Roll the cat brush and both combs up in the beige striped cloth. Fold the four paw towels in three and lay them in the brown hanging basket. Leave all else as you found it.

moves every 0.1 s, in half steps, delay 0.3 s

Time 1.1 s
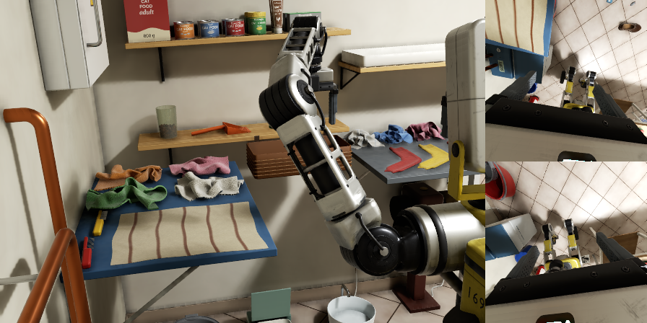C518 R628580527500600500599500516110e691546497 L535571534500600500599500515110e518543469

hold
R500496500 L500496500
R500488500e500488500 L500488500e500488500
R500478500e500476500 L500478500e500476500
R500468500e500466500 L500468500e497466499
R500460500e500460500 L500460500e500460500
R500450500e498456501 L500450500e503456503
R500448500e497456499 L500448500e503456503
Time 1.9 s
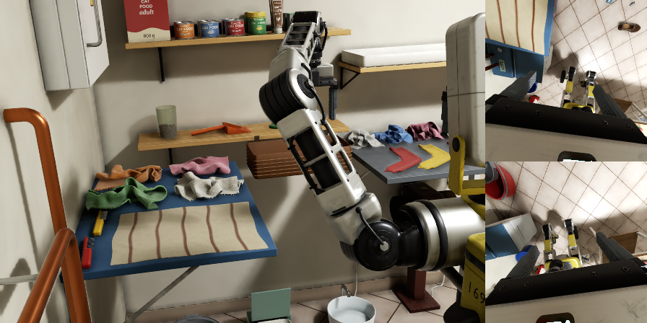C518 R628576527500600500599500516110e690543497 L535568533500600500599500515110e518541469

R500454500e498458501 L500454500e501458502
R500460500e500458500 L500460500e500458500
R500460500e500458500 L500460500e500458500
R500458500e500458500 L500458500e500458500
R500456500e500458500 L500456500e500458500
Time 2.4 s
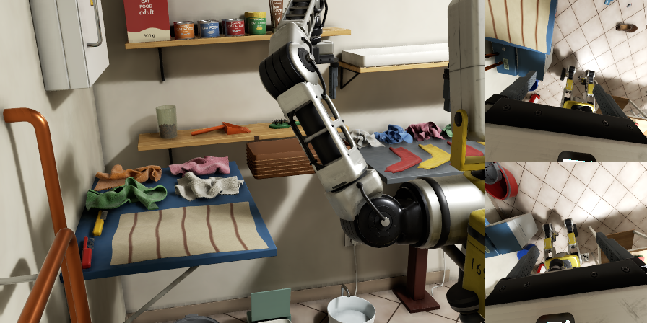C518 R628563527500600500599500516110e690532497 L535555534500600500599500515110e518530469

R500456500e500458500 L500456500e500458500
R500460500e500458500 L500460500e500458500
R500462500e500458500 L500460500e500458500
R500460500e500458500 L500460500e500458500
R500458500e500460500 L500460500e500458500
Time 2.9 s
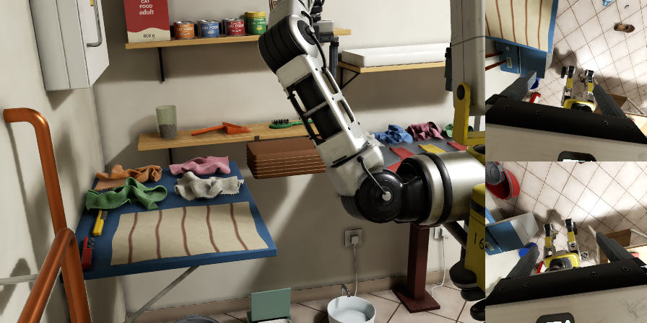C518 R628552527500600500599500516110e690520497 L535543533500600500599500515110e519518469

R500458500e500460500 L500458500e500460500
R500462500e500460500 L500460500e500460500
R500460500e500460500 L500460500e500460500
R500460500e500460500 L500462500e500460500
R500462500e500460500 L500462500e500460500
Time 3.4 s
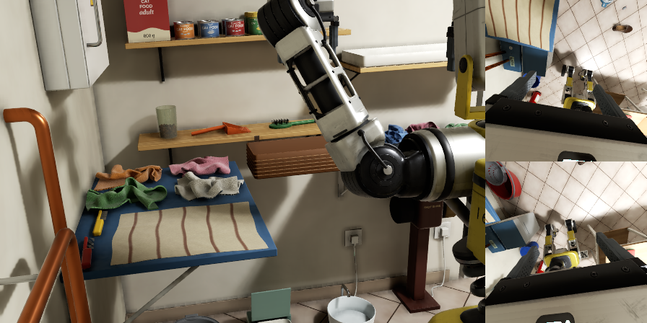C518 R628540527500600500599500516110e690507497 L535531534500600500599500515110e519505469

R500468500e503462501 L500466500e497460499
R500474500e505464502 L500474500e494464496
R500486500e503478501 L500486500e495478498
hold
hold
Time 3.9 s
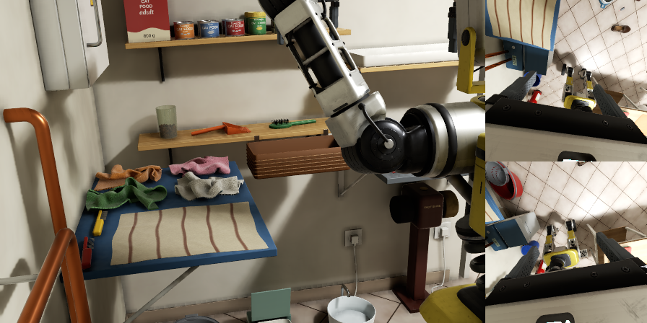C518 R628530527500600500599500516110e690497497 L535522534500600500599500515110e518494469

L500500500
hold
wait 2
L506502504501500497500
L516506506500498491500
L526510510502498486500
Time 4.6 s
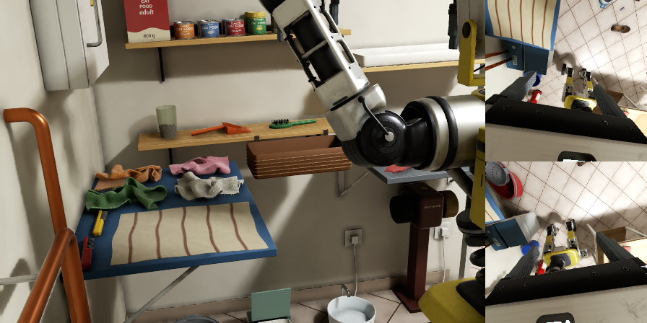C518 R628530527500600500599500516110e691496497 L535522533500600500599500515110e518493469

L537512514502496479500
L549512518501494473500
L561512519501492467500
L571508517499490459500
L579502515496486451500
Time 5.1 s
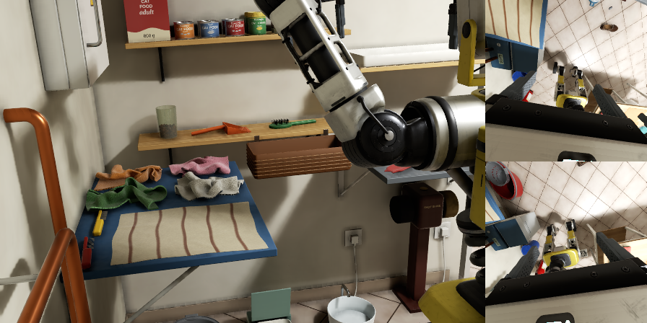C518 R628530527500600500599500516110e691496497 L541524536512599501598488518110e516495470

L587492514492484447500
L593480512485480441500
L591466508477476434500e468536521
L586448506470474428500e463542521
L574428504460472424500e464544518
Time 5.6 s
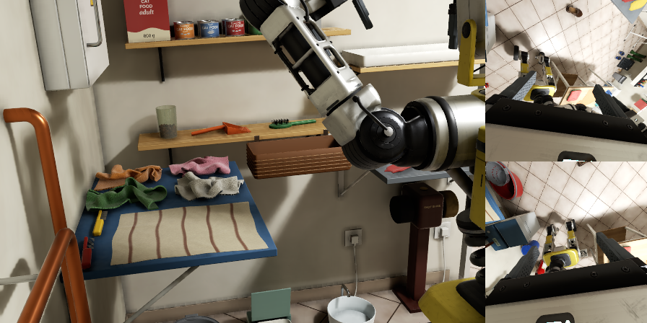C518 R628530527500600500599500516110e691496497 L565523541557582501577446533110e510501476

L562410506449472420500e465546515
L542396510440474417500e464550514
L514388516428476416500e464552512
L485384526416480414500e462556508
L458390538405486413500e465556505
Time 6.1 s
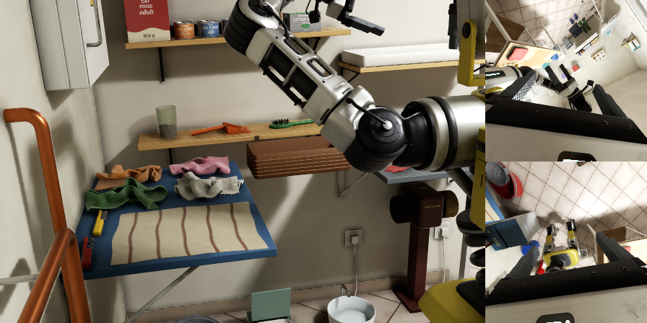C518 R628530527500600500599500516110e691496497 L583506542595532499524431569110e503510480

L438408552394492413500e468554501
L432438565388498418500e471550498
L443476573384504426500e478540499
L464516577384510435500e485532500
L483552575384512444500e489526500
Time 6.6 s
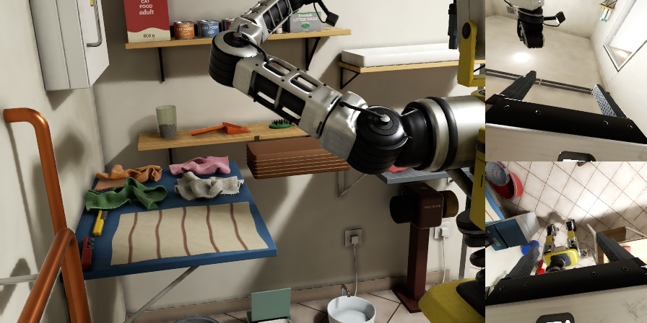C518 R628530527500600500599500516110e691496497 L574479552590462520484511598110e494524482

L496578570383512449500
L502598560385508448500
L508616547386504450500
L511636535385500452500e496512500
L511648519387494456500e498506501
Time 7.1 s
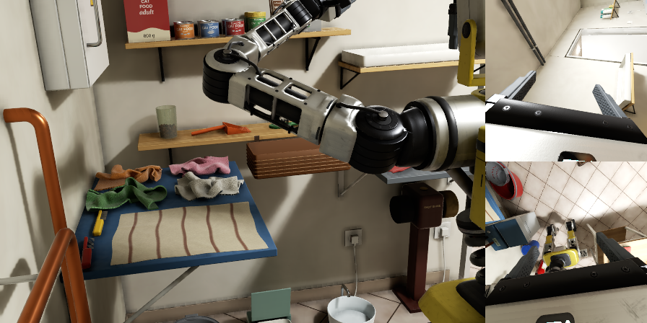C518 R628530527500600500599500516110e691496497 L568492573568465565527594523110e490533482

L509654505395486465500
L504654494409482481500
L499648487424482501500e505518517
L496638480438486519500e506526524
L492630473448490530500e507528525
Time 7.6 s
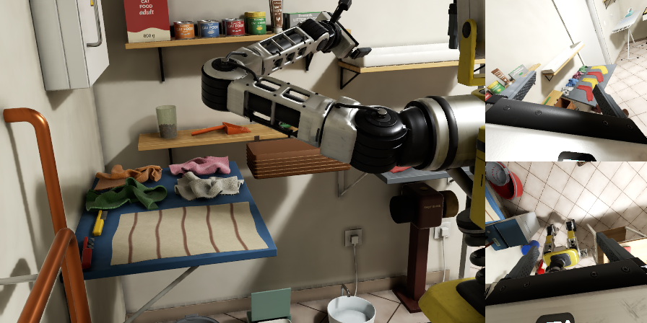C518 R628530527500600500599500516110e691496497 L570528577558513581558563448110e489536482

L487618466454496535500e509528526
L482608460457502536500e512530527
L482598453459506536500e510528524
L479588448462508532500e509532520
L479576443464508531500e508532518
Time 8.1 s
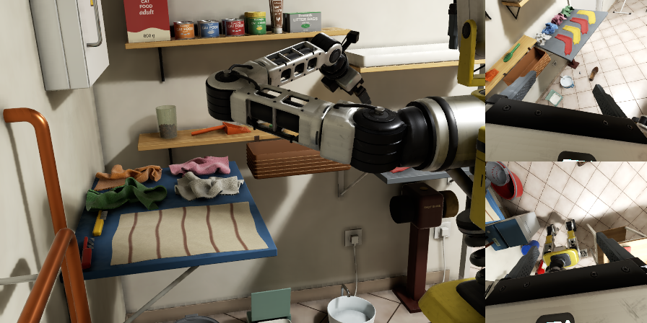C518 R628530527500600500599500516110e691496497 L568565569539567563552541425110e491544489

L477566442465510531500e510528517
L477556442466512528500e508522514
L478546444469512524500e507524512
L477538449472512521500e507526510
L479530452473512518500e510524513
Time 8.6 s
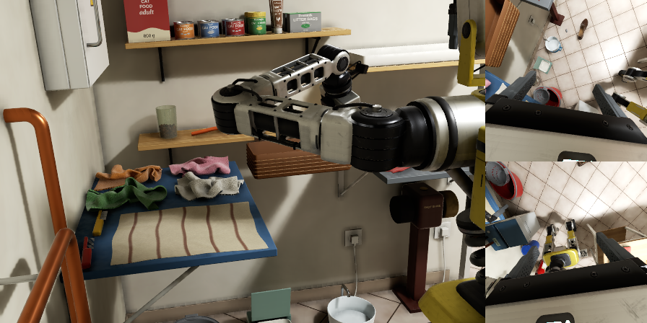C518 R628530527500600500599500516110e691496497 L562585554521592534535525410110e494552494

L481524458477512517500e509520509
L484520463480510515500e505516507
L484516468481508513500e508516508
L486510473485508511500e504514505
L488508479488506507500e503510503
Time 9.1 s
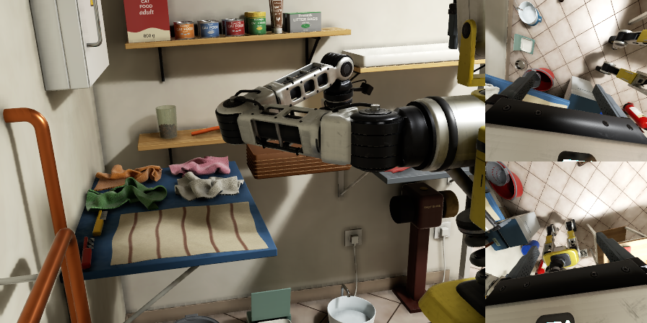C518 R628530527500600500599500516110e691496497 L557593543508599512522510403110e495557496

L494506485492504506500e501508502
L496502491495504504500e503506503
Le503502503
hold
L500502500
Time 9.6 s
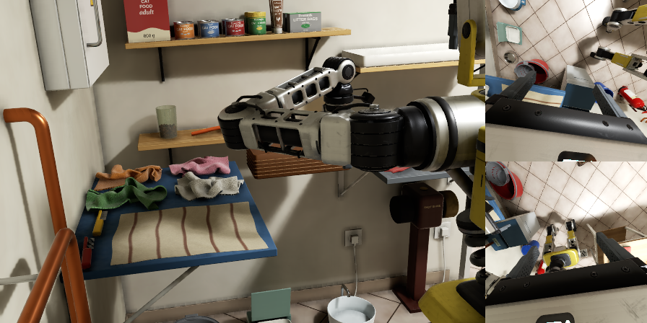C518 R628530527500600500599500516110e691496497 L554595536500600500516500401110e496561497

hold
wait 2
R496502500499500503500
R489504500500500504500
R483508501500500509500
R477510502497500512500
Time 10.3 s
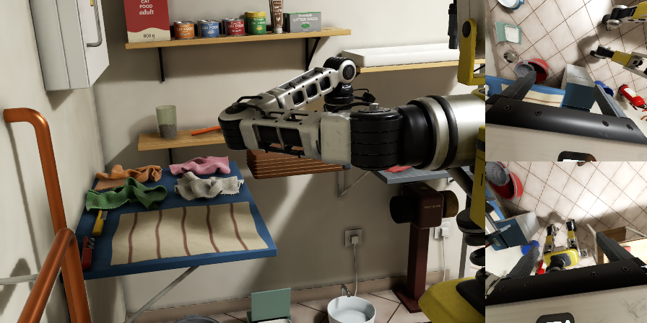C518 R628530527499600500599501516110e691496498 L554595536500600500515500401110e496560497

R469512503497502517500
R461512502496504521500
R456512500495504524500
R449510498494504527500
R444510496491504530500
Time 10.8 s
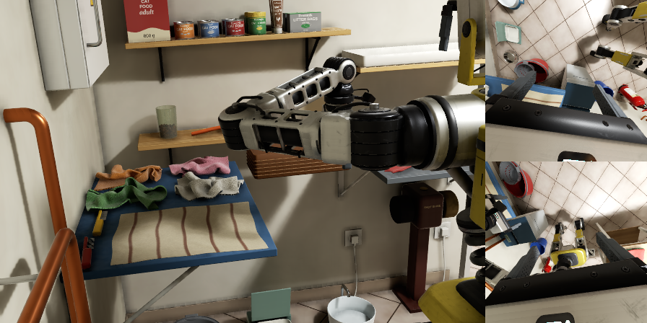C518 R620533527486599498598514514110e692497500 L554595536500600500515500401110e496560497

R439506496489506535500
R435502496488508538500e508518514
R432496495486512539500
R430490496483514540500
R433484497480514544500
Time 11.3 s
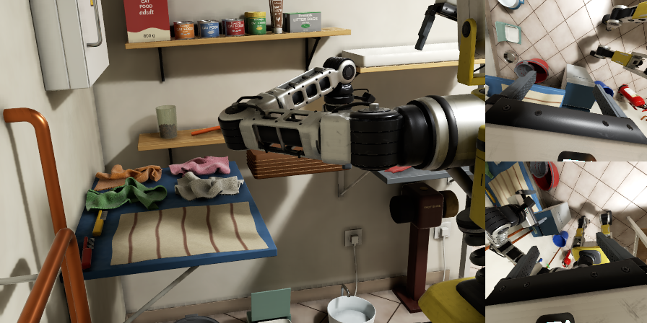C518 R607535527461592492591540508110e693501504 L554595536500600500515500401110e496560497

R434476499477516547500
R437468501475520548500
R441460506472522550500
R448454512467524549500
R459450520465528550500
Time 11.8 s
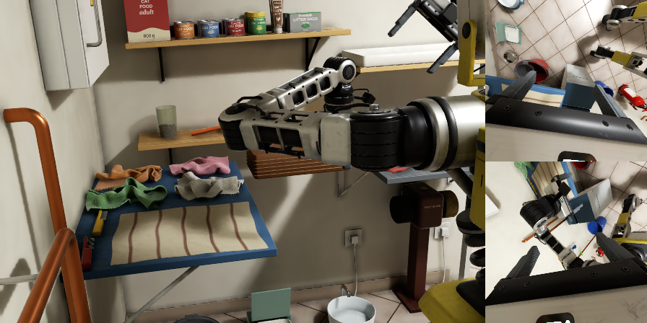C518 R588530526427567485568572486110e695507510 L554595536500600500515500401110e496561497

R469446529464530551500
R479444538459530551500
R491448548456532550500
R502452560456534548500
R516458567454536549500
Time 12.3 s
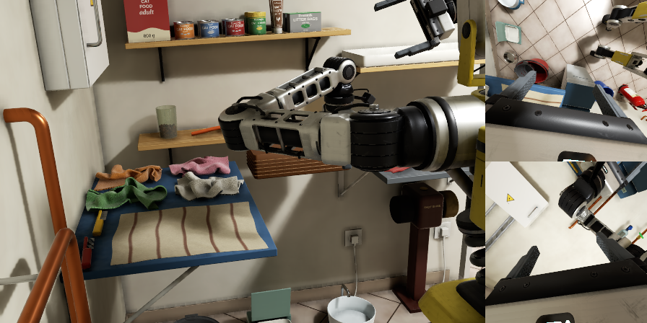C518 R577517531403522493523583449110e699515515 L554595536500600500515500401110e496561497

R531468576453538547500
R543480582450540546500
R553492586448542547500
R563508588445542544500
R573524592442542543500
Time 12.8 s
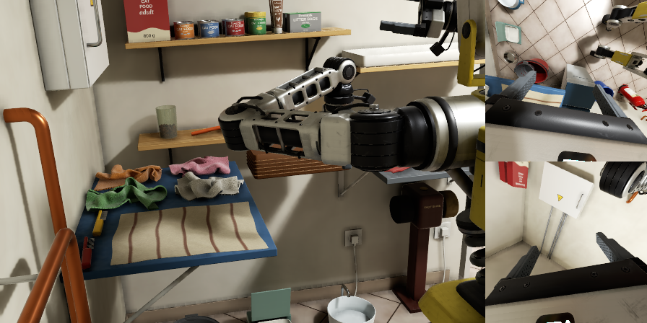C518 R581506548405482525469551420110e702526519 L554595536500600500515500401110e496561497

R581546593436544543500e509540509
R584572592428544545500e505542511
R586600587419546544500e503542512
R583624575410546544500e497538512
R574644553407546541500e490530513
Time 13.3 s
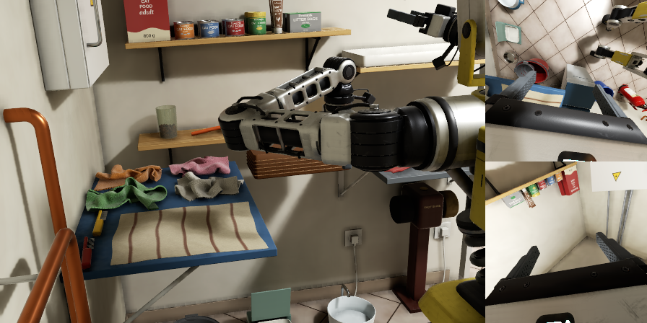C518 R600513573435476572430484431110e706536521 L554595536500600500515500401110e496561497

R560648528410544538500e490528513
R545640504416540533500e489528514
R537630486421538528500
R532622468425536522500
R526610454428534516500
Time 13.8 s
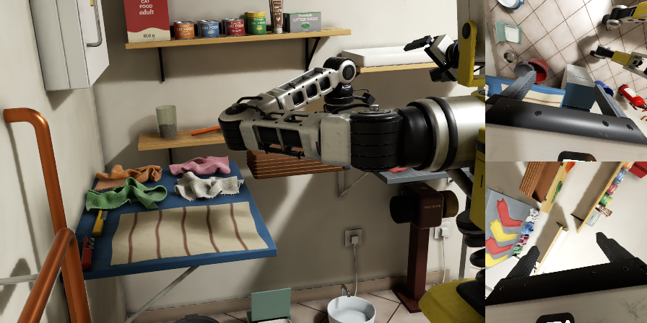C518 R619549587471529591433425503110e705546524 L554595536500600500516500401110e496561497

R521594445435532511500
R519582439440530509500
R517570435443528505500e491528509
R515556434449524503500
R512546438452520499500
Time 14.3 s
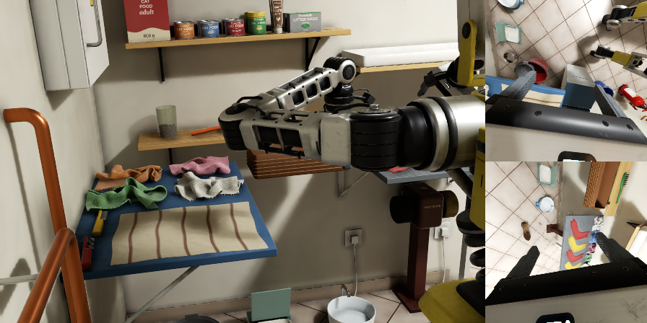C518 R627579576487578561458440568110e702552527 L554595536500600500515500401110e496561497

R512536442458518499500
R512526447463516496500
R511520451468514497500
R508514459472510497500e491516504
R507510466479508496500
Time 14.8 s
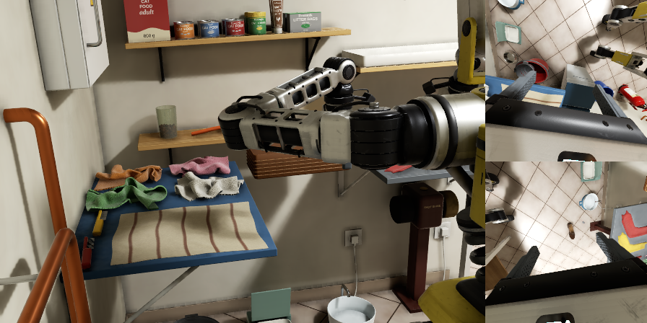C518 R631592558496598520477479595110e700557529 L554595536500600500515500401110e496560497

R504506474483506497500
R503504481488504497500
R502502490493502499500
R503502497
hold
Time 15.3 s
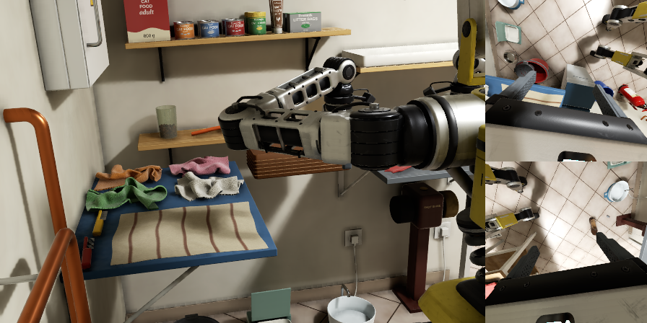C518 R632595550499600502484498599110e699560529 L554595536500600500516500401110e496560497

hold
hold
B504500500
B512500500
B523500500
B534500501
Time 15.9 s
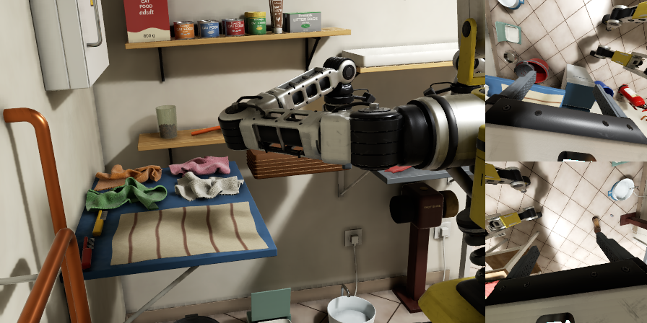C518 R633595549500600500484500599110e699560529 L554595536500600500515500401110e496560497

B543500501
B550500501
B557500501
B562500501
B566500501
